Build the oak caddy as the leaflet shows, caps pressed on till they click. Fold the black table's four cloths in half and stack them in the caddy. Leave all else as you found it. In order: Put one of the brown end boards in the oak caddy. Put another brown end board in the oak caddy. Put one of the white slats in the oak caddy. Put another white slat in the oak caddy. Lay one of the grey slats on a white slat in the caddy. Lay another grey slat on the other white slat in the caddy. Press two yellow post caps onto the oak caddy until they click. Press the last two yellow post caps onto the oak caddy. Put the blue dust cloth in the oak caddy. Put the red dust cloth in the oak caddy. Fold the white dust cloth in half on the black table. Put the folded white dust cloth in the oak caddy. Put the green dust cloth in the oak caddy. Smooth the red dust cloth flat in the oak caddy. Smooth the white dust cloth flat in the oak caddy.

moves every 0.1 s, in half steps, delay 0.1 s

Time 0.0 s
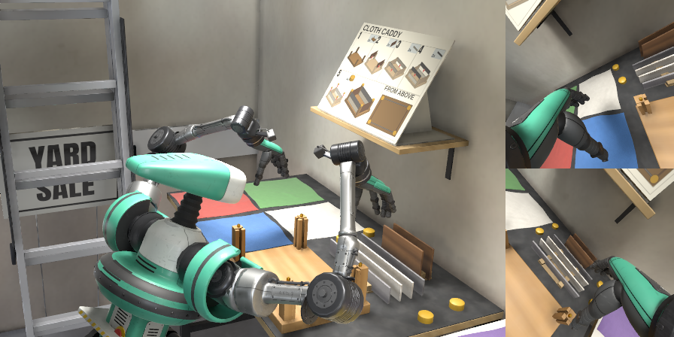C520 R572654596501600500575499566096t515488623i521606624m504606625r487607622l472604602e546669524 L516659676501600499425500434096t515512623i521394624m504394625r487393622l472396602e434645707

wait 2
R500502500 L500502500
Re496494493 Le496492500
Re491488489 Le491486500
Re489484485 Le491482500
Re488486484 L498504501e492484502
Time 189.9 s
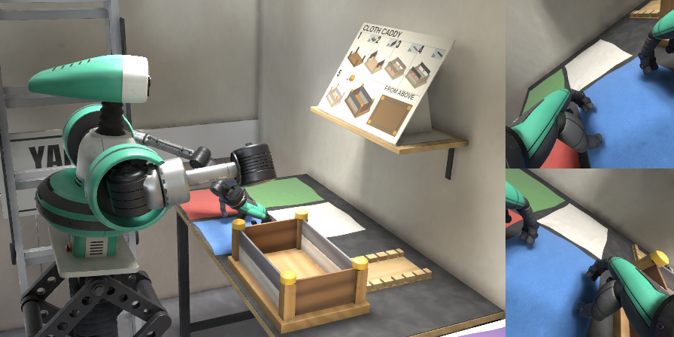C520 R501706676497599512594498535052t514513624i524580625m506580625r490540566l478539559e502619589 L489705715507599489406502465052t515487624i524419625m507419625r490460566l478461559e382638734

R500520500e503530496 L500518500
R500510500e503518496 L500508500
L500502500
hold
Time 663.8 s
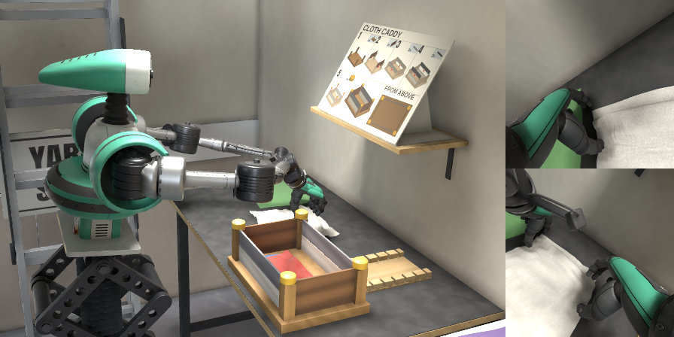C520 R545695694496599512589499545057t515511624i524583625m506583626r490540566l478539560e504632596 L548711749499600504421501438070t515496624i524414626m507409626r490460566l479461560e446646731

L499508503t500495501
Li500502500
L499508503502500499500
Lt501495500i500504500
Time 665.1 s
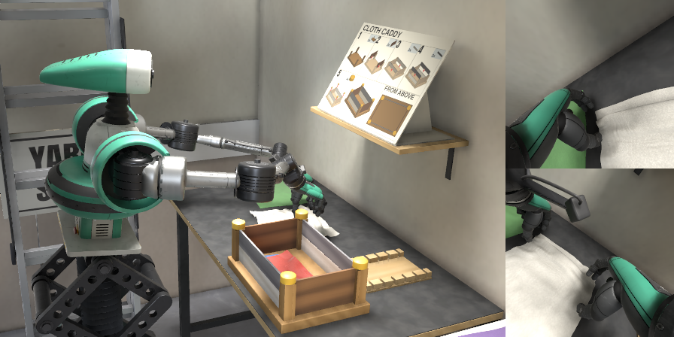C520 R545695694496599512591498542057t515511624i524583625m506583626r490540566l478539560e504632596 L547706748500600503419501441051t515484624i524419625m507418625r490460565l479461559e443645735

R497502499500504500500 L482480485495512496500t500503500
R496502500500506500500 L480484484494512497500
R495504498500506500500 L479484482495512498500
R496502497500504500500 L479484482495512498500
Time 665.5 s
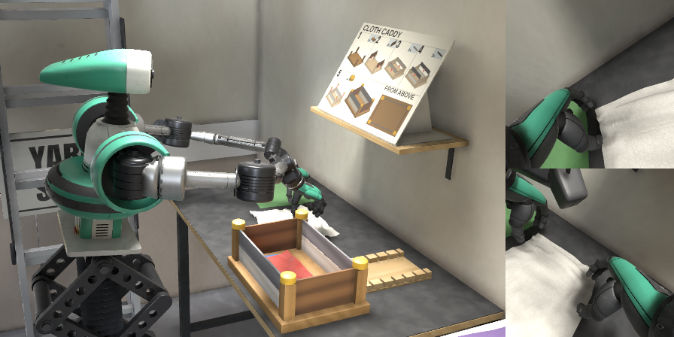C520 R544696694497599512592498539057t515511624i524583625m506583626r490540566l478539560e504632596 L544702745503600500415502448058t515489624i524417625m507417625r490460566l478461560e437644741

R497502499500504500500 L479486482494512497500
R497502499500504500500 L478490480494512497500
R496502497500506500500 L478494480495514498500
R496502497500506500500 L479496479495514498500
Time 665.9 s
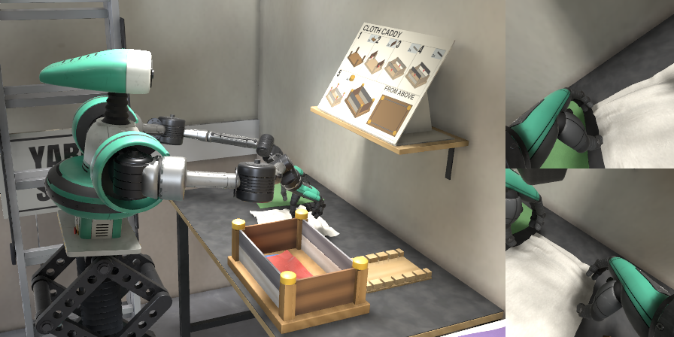C520 R544697694497599512593498536057t515511624i524583625m506583626r490540566l478539560e504632596 L539699741505600496410502456058t515489624i524417625m507417625r490460566l478461560e431644746

R497502499500504500500 L478498478495512498500e481494515
R497502499500504500500 L478498478496512500500
R497502499500504500500 L479498479497510499500
R497502499500504500500 L481498483497508499500
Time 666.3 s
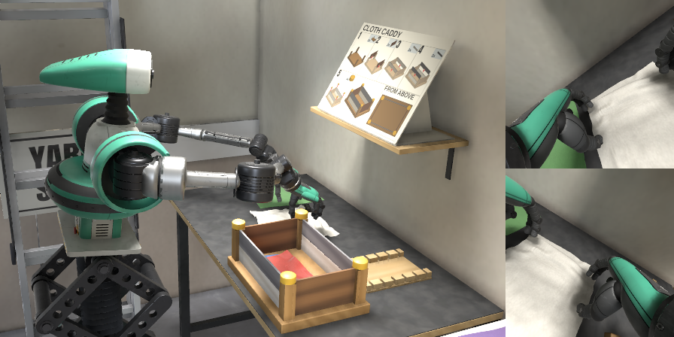C520 R543697693497599512595499532057t515511624i524583625m506583626r490540566l478539560e504633597 L535698736505600492406502465058t515489624i524417625m507417625r490460566l478461560e426643750

R497500499 L486500487497508499500
R497500499500502500500 L492500491
L495500496498502501500
hold
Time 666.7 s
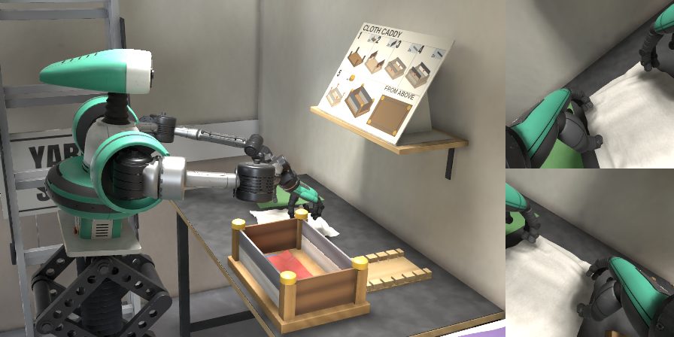C520 R543698693498599512595498530057t515511624i524583625m506583626r490540566l478539560e504633597 L532698733506599490405502470058t515489624i524417625m507417625r490460566l478461560e423643751

hold
hold
R500504500 L500504500
R500508500 L500508500
R499516498 L500514500
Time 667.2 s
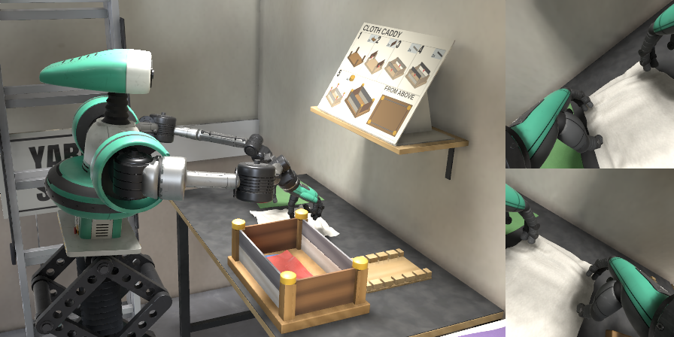C520 R543698693498599512595499530057t515511624i524583625m506583626r490540566l478539560e503633597 L531698733505599490405502470058t515489624i524417625m507417625r490460566l478461560e423643751

R499520498 L500518500
R497524499 L500522500
R497526499499500498500 L500522500
R499528498 L497524499499502498500
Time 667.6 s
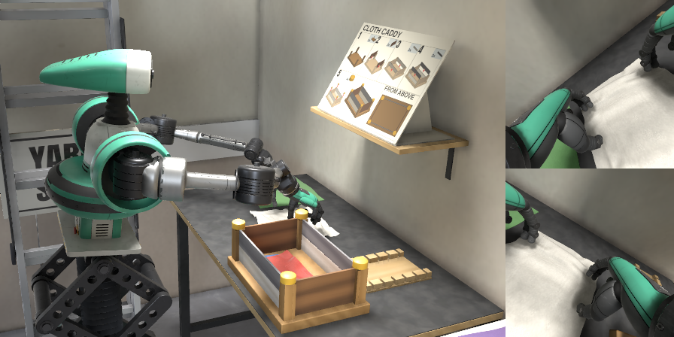C520 R542702693498599512595499530057t515511624i524583625m506583626r490540566l478539560e503635598 L532702733505599490405502470058t515489624i524417625m507417625r490460566l478461560e423645751

R499528498 L499524498
R498524501 L500520500
R500518500500502500500 L500516500
R499512498 L500512500
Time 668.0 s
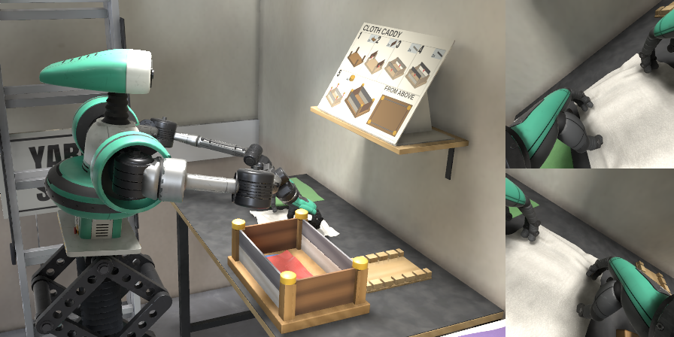C520 R542708693498599512595498530057t515511624i524583625m506583626r490540566l478539560e503638599 L532707733506599489404502471058t515489624i524417625m507417625r490460566l478461560e423647750

R499508498 L500508500498500501500
hold
hold
hold
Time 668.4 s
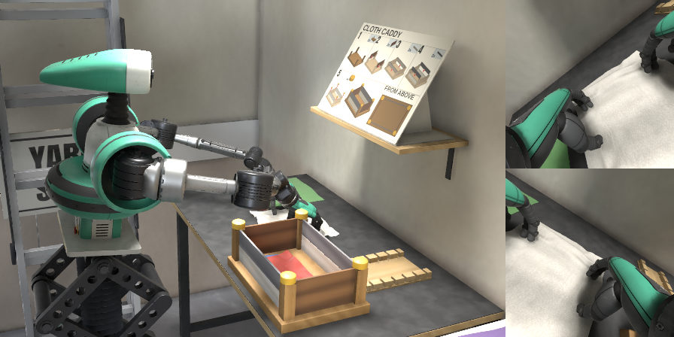C520 R542710693498599511596498529057t515511624i524583625m506583626r490540566l478539560e502639599 L532709733505599488404501471058t515489624i524417625m507417625r490460566l478461560e423648749

R500500500 L500500500
R500502500 L500504500
R498504501 L499506498
R498506501 L499506498
R500506500 L499506498
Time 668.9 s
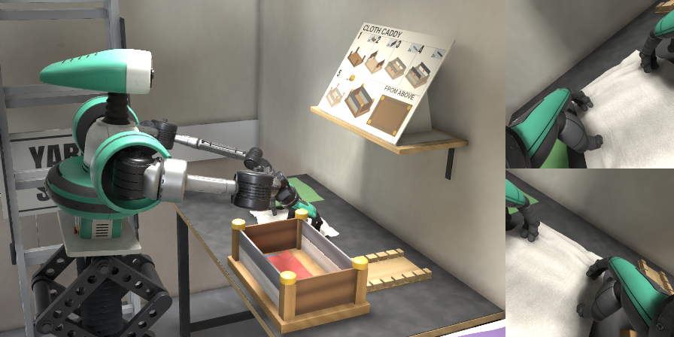C520 R542711693498599511596498529057t515511624i524583625m506583626r490540566l478539560e502639599 L532710732505599488404502471058t515489624i524417625m507417625r490460566l478461560e423648749

R500506500 L500508500
R500508500 L500510500
hold
Lm500500501
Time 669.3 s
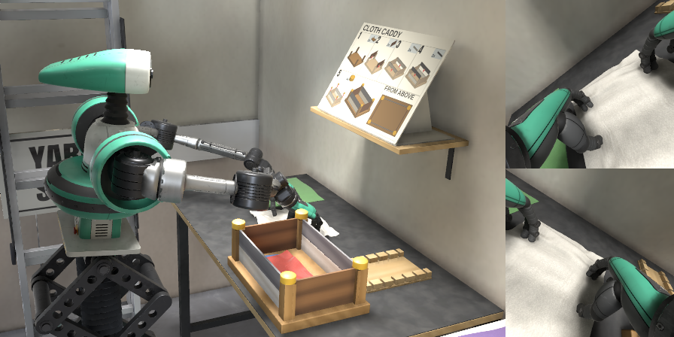C520 R542711693499599512596498529057t515510624i524583625m506583625r490540566l478539560e502639600 L532710732505599488404502471058t515490624i524417625m507417625r490460566l478461560e424649749

hold
Rm500501500
Lt501500500
hold
Rt500499501
hold
Rt500505500i500495500m500496500 Lt501494500i500505500m500505500
Rm500495500
Ri500495500 Li500505500
Ri500495500m500495500 Li500505500m500505500
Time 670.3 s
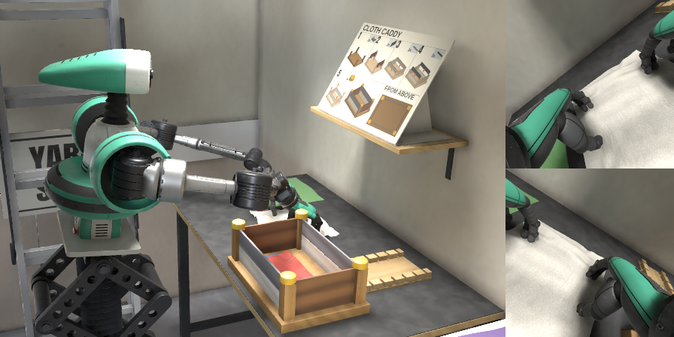C520 R542711693498599512596498529055t515511624i524579625m506583625r490540566l478539560e502639600 L532710732506599489404502471056t515490624i524420625m507418625r490460566l478461560e424649749

Rt500505500i500495500 Li500505500m500505500
Ri500495500m500495500 Lt500499500i500505500
Ri500495500 Li500504500m500505500
Ri500495500m500495500 Li500504500m500505500
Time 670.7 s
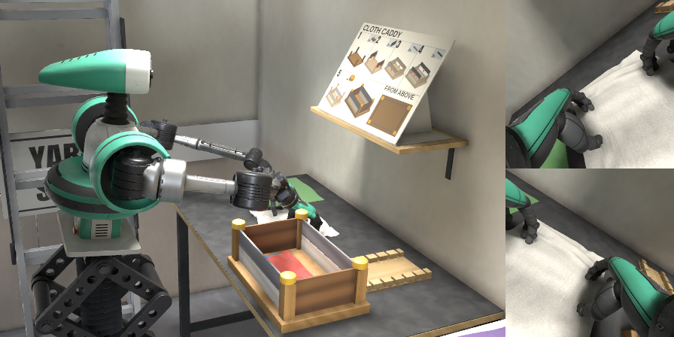C520 R542711693498599512596498529051t515511624i524573625m506581625r490540566l478539560e502639600 L532710732506599489404502471051t515489624i524426625m507419625r490460566l478461560e424649749

Rt500506500i500495500 Li500504500m500505500
Rt500501500i500495500m500499500 Li500504500m500505500
Ri500495500 Li500504500m500506500
R500506500i500495500 Li500504500
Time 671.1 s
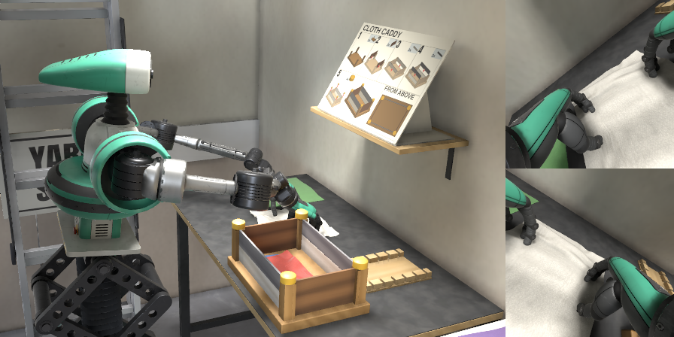C520 R542711693499599512596498529047t515511625i524567625m506580625r490540566l478539560e502639600 L532710732506599489404503471049t515490624i524431625m507420626r490460566l478461560e424649749

Ri500495500 L497512499i500504500
R500508500i500495500 Li500504500m499506499
Ri500495500 Li500504500
Ri500495500 Li500504500
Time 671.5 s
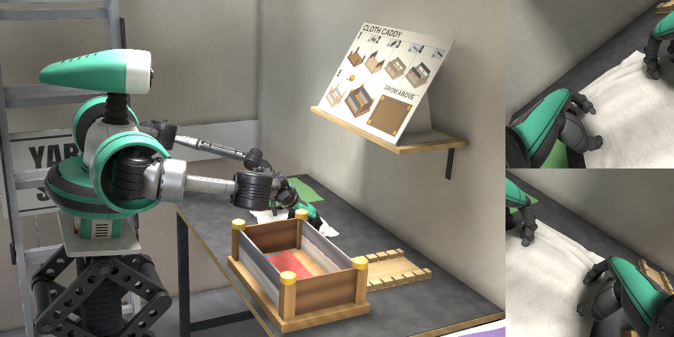C520 R542711693498599512596498529044t515511624i524561625m506580625r490540566l478539560e502639600 L532710732506599489404503471047t515490624i524436625m507421626r490460566l478461560e424649749

Ri500495500 L497510499i500504500m500505500
Ri500495500 Li500505500
Ri500494500 Li500505500
Ri500494500 Li500505500m500505500
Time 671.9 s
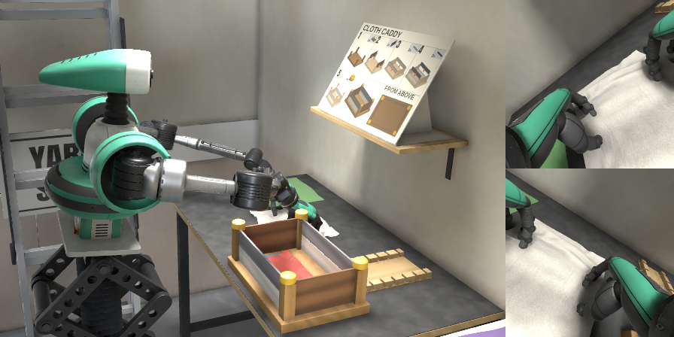C520 R542711693498599512596498529041t515511624i524555626m507580625r490540566l478539560e502639600 L532710732506599489404502471041t514489624i524441625m506425625r490460566l478461560e424649749

Ri500494499 L497512499i500505500
R500506500t500510499i499496498m500497499 Li500505500m500505500
Rt502526496i497490496m499489498r500500498l501500498 Li500505500m500505500
R500508500t503540489i495486492m499481495r500500497 Li500505499m500506500
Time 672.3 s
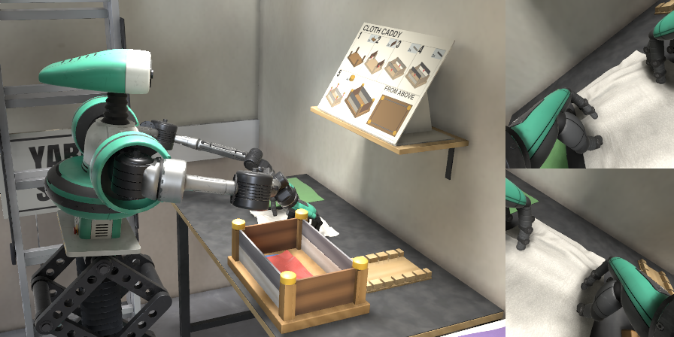C520 R542711693498599512596498529037t515512624i524548625m507580625r490540566l478539560e502639600 L532710732506599489404503471038t514490624i524447626m506426626r490460566l478461560e424649749

Rt504542486i495484492m499481495l501500497 Li500505499
Rt503528488i495488493m500484495r500500497l501500497
Rt504524490m500490498r500500497 L495510498m500506499
R500504500t506521491m500493499r500500497l501500498
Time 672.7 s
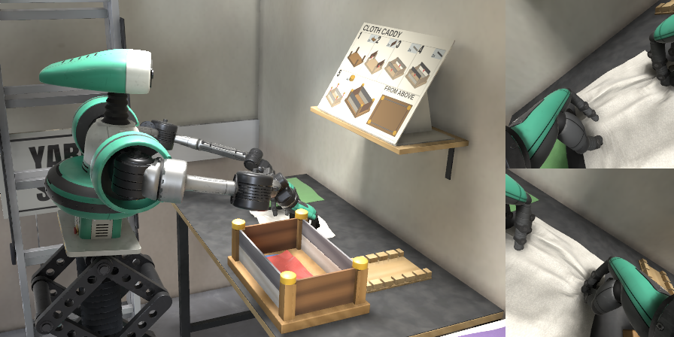C520 R542712693498599511596498529000t513541619i522543623m506559620r490540563l479539557e502640600 L532710732506599489404503471035t514490624i524452625m506427626r490460566l478461560e424649749

Rt506519491m500493499r500500497l500500498
R498506501t507520490m500491498l500500498 L497510499m500505500
Rt507521489m500490497r500501497l500500498 Lm500504500
Rt507522489l500501498 Lm500504501
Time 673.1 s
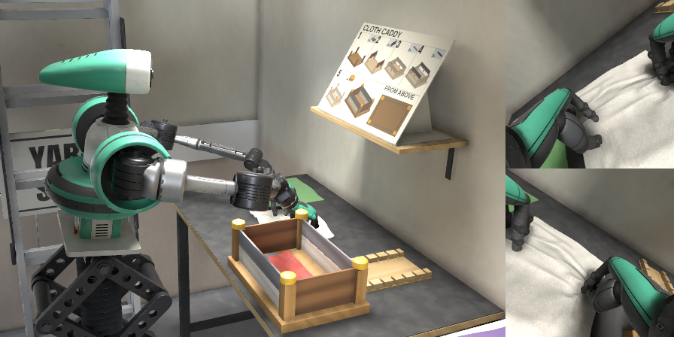C520 R542712693499599512596498529000t512544619i522541622m506557621r490540559l479539554e502640600 L532710732506599489404502471031t514488624i524453625m506432625r490460566l478461560e424649749

Rm499490496 Lm500505500
Rr499501498 L497512499m500505500
R499508503t507522488i495488493m499489496l500501499 Lm500506500
Rt507522488r499501499
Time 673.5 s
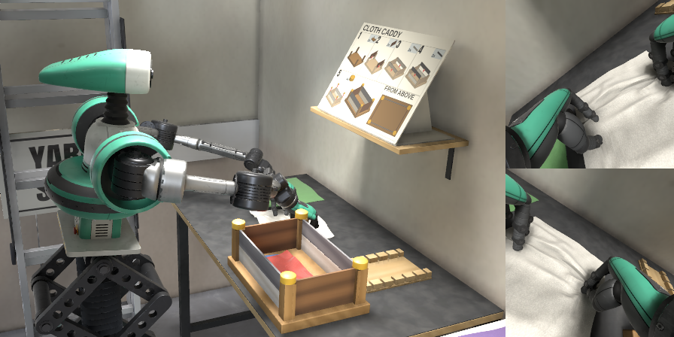C520 R542712693499599512596498529000t512545619i522541622m506557621r490541557l479540552e502640600 L532710732506599489404503471030t514489624i524453625m507434626r490460566l478461560e424649749

Rr500502499l500501499 Lm500506500
L496512500m500507499
hold
R498506501l500501500 Lm499507499
Lm499507499
hold
L495514498m500507499
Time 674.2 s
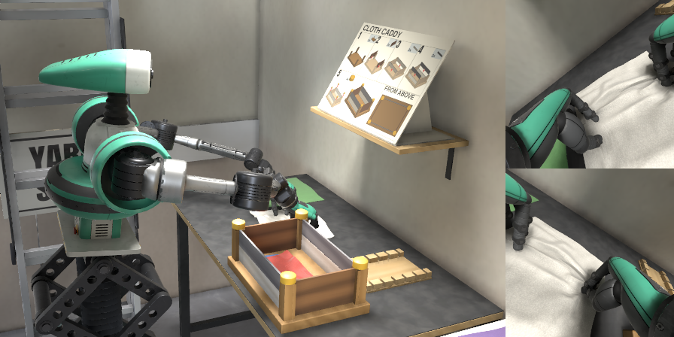C520 R542712693499599512596498529000t512545619i522541622m505557621r490543556l478542551e502640600 L532710732507599489404503471027t514489624i524453625m506439626r490460566l478461560e424649749

R498508501 Lm500507499
hold
L495512498m500507499
Lm499507499
R498506501 Lm499508499
Lm499508499
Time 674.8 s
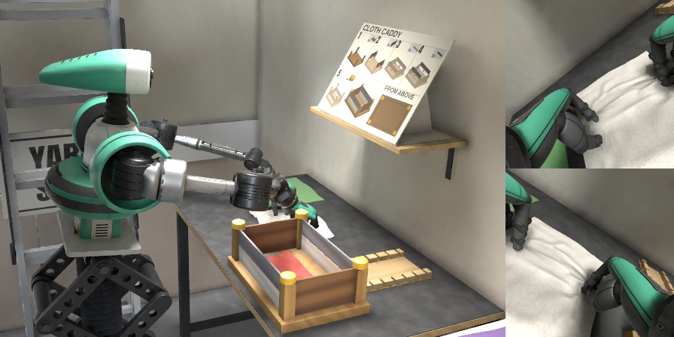C520 R542712693499599512596498529000t512545619i522541622m505557621r490543556l478542551e502640600 L532710732507599489404503471026t514488624i524453625m507442627r490460566l478461560e424649749

Lm500508498
R498508501 Lm500509498
Lm500509498
Lt501487499i499503499m499506497
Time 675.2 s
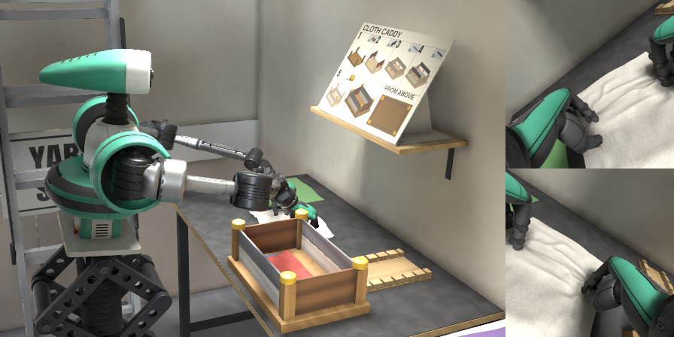C520 R542712693499599512596498529000t512545619i522541622m505557621r490543556l478542551e502640600 L532710732507599489404503471023t514488624i524454624m507446627r490460566l478461560e424649749

R498506501 Lt502470495i496509496m498512493r500500498l500500498
Lt504458488i494515493m497518489r500500497l501500497
R498508501 Lt504462485i495514492m498519489r500500497
Lt504470487m498516491r500500497l501499497
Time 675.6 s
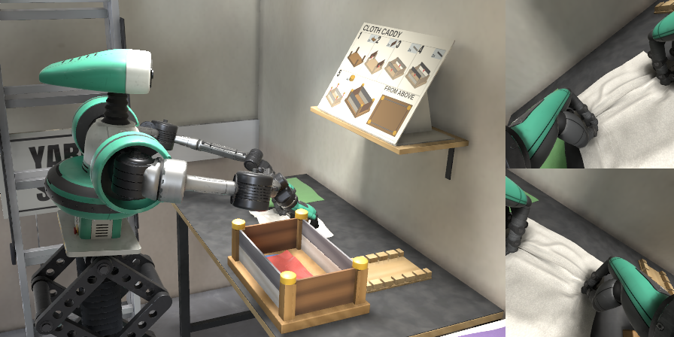C520 R542712693499599511596498529000t512545619i522541622m505557621r490543556l478542551e502640600 L532711732506599489404502471000t515468622i521460622m506455622r490460564l479461558e424649749

R498506501 L497508502t504469486m498516490r500500497
Lr500500497l501500498
R498508501 L498510501t504468485r500500497l500500498
Ll500500498
L498512501r500499497l500500498
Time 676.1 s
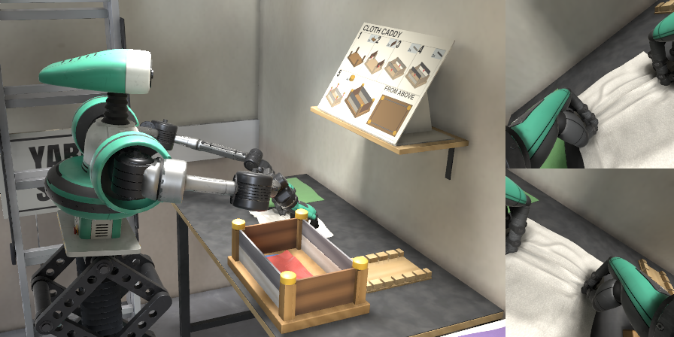C520 R542712693499599512596498529000t512545619i522541622m505557621r490543556l478542551e502640600 L532711732506599489404502471000t515467622i521460622m506455623r490460560l479460554e424649749

Lt504467485m498517490l500499498
hold
Lr500499499
Ll500499499
L497512499r499499499
Lr499499499
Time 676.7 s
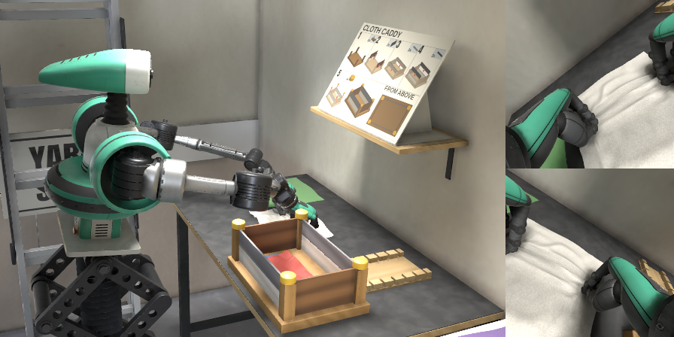C520 R542712693499599512596498529000t512545619i522541622m505557621r490543556l478542551e502640600 L532711732506599489404502471000t515467623i521460622m506455624r490458557l478459551e424649749

L498510501r499499499
Lr500499499
hold
hold
L498512501
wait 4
L497510499
hold
hold
Lt504467484
L498512501
hold
hold
R498506501 L498510501
R498502501501500502500 L498506501
R498498501 L498502501501498502500
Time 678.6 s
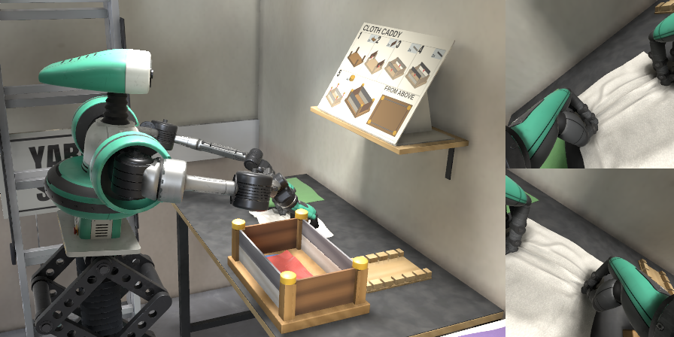C520 R542712693499599512596498529000t512545619i522541622m505557622r490543556l478542551e502640600 L532710732506599489404502471000t515467623i521459622m506455624r490457556l478458551e424649749

R498492501501498502500 L498496501
R500486500 L497490499
R500482500501500502500t507523488m500489495 L497486499
R500480500 L497484499t503474489i496509495m498513491r500499500
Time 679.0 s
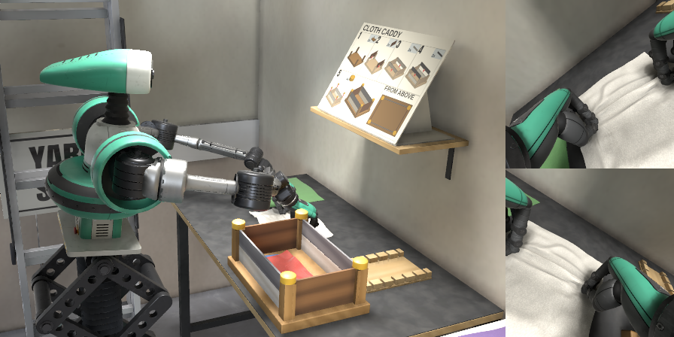C520 R542710693498599512595499530000t512545619i522541622m505557622r490543556l478542551e502639599 L532709732505599489405502470000t516466623i521459622m506455624r490457556l478458551e424649749

R499482498 L500482500t502481493i498506497m499510494r500499499l500499499
R499484498 L500482500t501487496i499503498m499507496
R500484500m499488495 L500484500
R500484500t507523487 L498486501
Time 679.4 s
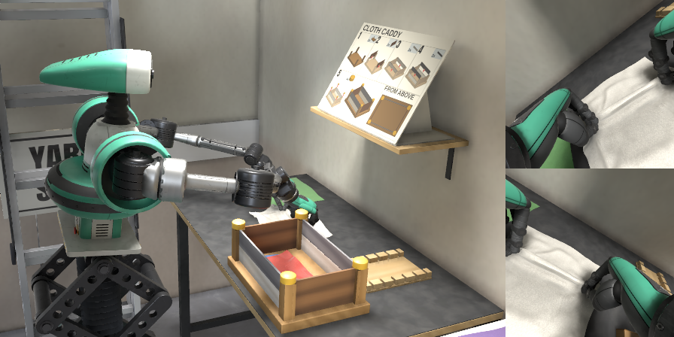C520 R542706693497599512596499529000t512545620i522541622m506557622r490543556l478542551e503637598 L532706732505599489405502470000t516467623i522458623m507455625r490457555l478457550e423647750

R500486500 L497486499r500500501l501501501
R500492500 L499490498i498504499
R500496500 L500494500
hold
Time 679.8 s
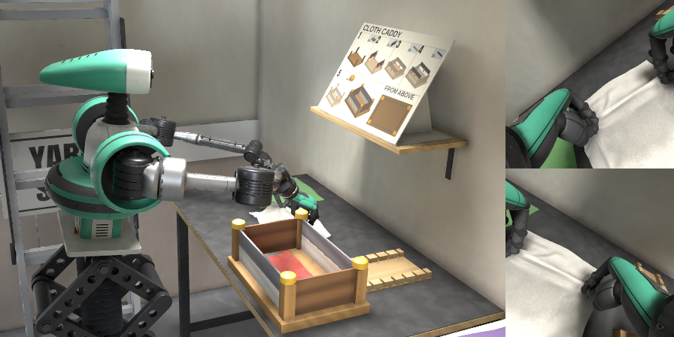C520 R542704693497599512596499529000t512545620i522541622m505557622r490543556l478542551e503636598 L531703732505599489405502470000t517467623i523458623m507455625r490457556l478458551e423646750

Rm500488494 L500498500
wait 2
R499494498 L499496498
R499490498 L500490500
R499482498 L500484500
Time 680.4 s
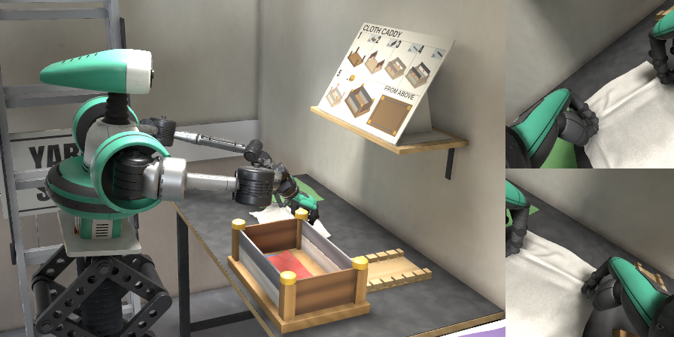C520 R542704693497599512596499530000t512545620i522541622m505557622r490543556l478542551e503636598 L531703732505599489405502470000t517467623i523457623m507455625r490457556l478458551e423646750

R499478498 L499478498
R500474500 L499474498
R500472500 L499472498498500501500
R499472498 L499472498
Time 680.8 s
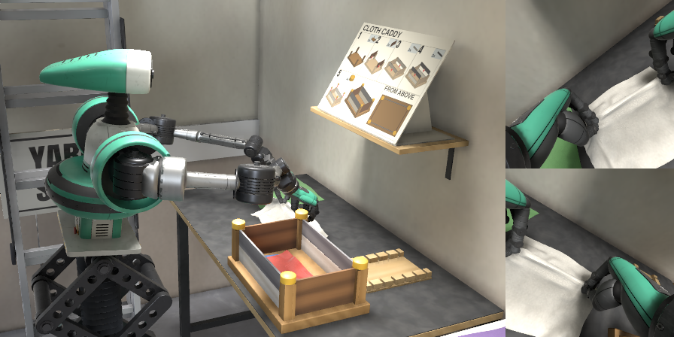C520 R542699693497599512596499529000t512545620i522541622m505557622r490543556l478542551e503634597 L531698732505599489405502470000t517467623i523457623m507455625r490457556l478458551e423645751

R499472498499498498500 L499472498500498500500
R499470498 L499470498
R499472498 L497470499
R499472498 L497472499
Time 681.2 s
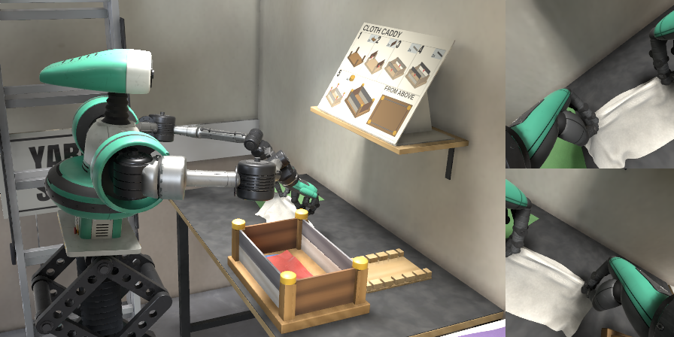C520 R542694693498599512595498530000t512545620i522541622m505557622r490543556l478542551e504631596 L531693732505599489405501469000t517467623i523457623m507455625r490457556l478458551e423643751

R499472498 L499474498500498500500e502484503
R499472498501498502500 L498472497
R498472497 L495472496
R496472497500498500500 L495470496500498500500
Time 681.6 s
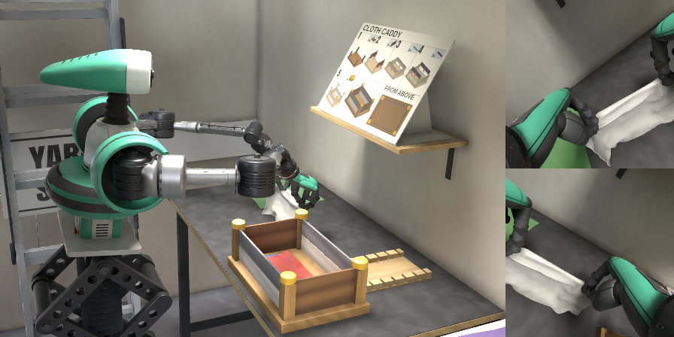C520 R542687692498599512595498531000t512545620i522541622m505557622r490543556l478542551e504628594 L531686731505599489405501468000t517467623i523457623m507455625r490457556l478458551e423640752

R496472497 L494472497
R496472497500498500500 L494474497499498503500
R496472497 L494472497
R495472496500498500500 L493472495500498500500
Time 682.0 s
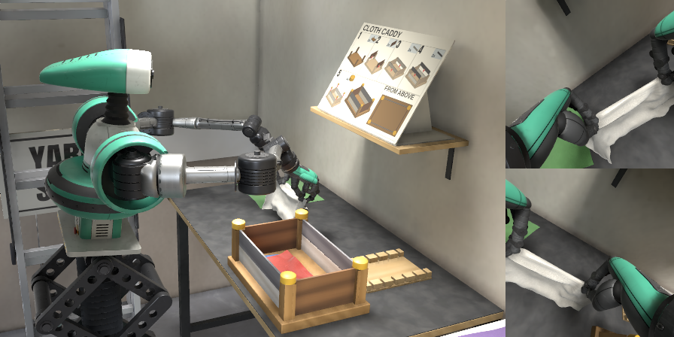C520 R541682692498599512595498532000t512545620i522541622m505557622r490543556l478542551e504625593 L529681730505599489405501467000t517467623i523457623m507455625r490457556l478458551e422638753

R495474496 L491472496
R495474496498496501500 L490472494500498500500
R494474497 L490474494500496500500
R496476497501498502500 L491478496
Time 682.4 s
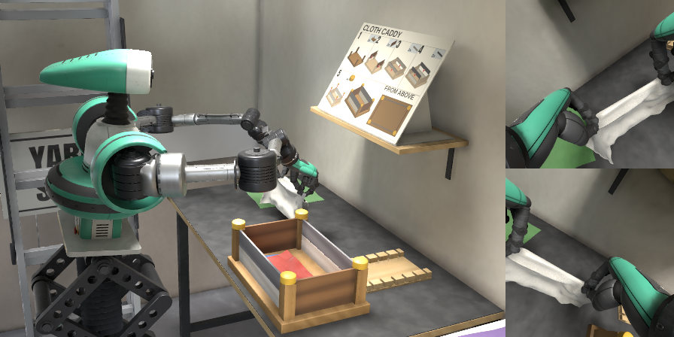C520 R540675691497599512594499534000t512545620i522541622m505557622r490543556l478542551e504623592 L528674729505599489406501466000t517467623i523457623m507455625r490457556l478458551e421636754

R496480497501498502500 L493480495
R496486497 L494486497499498503500
R497492499 L496492497
R499496498 L499496498500500500500
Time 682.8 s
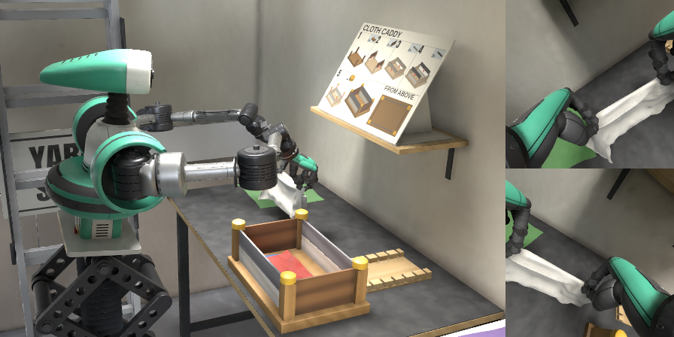C520 R539671690496599512593499535000t512545620i522541622m505557622r490543556l478542551e504621591 L526670728505599489407500464000t517467623i523457623m507455625r490457556l478458551e421635754

L500498500
hold
hold
hold
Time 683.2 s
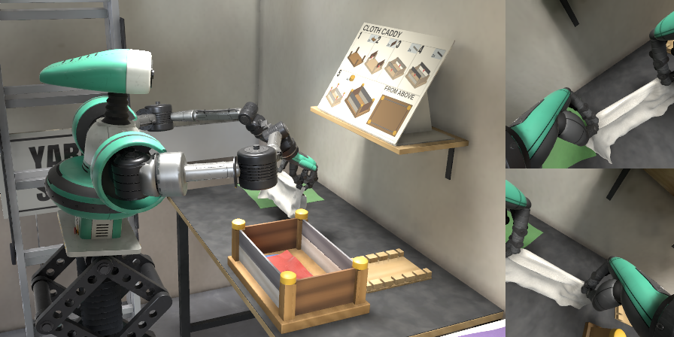C520 R539671690496599512594499535000t512545620i522541622m505557622r490543556l478542551e504621590 L526670728505599489407500464000t517467623i523457623m507455625r490457556l478458551e421635754

hold
hold
hold
hold
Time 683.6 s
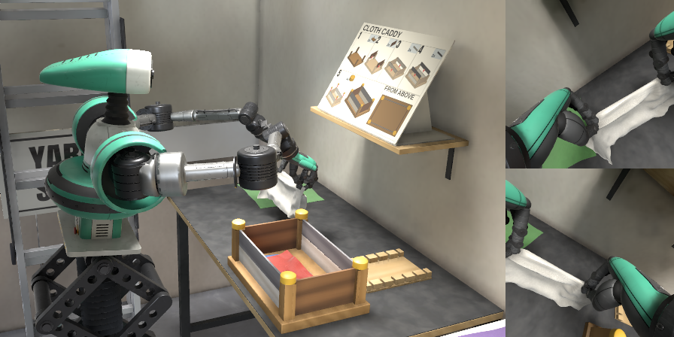C520 R539671690496599512594499535000t512545620i522541622m505557622r490543556l478542551e504621590 L526670728505599489407500464000t517467623i523457623m507455625r490457556l478458551e421635754

hold
hold
hold
hold
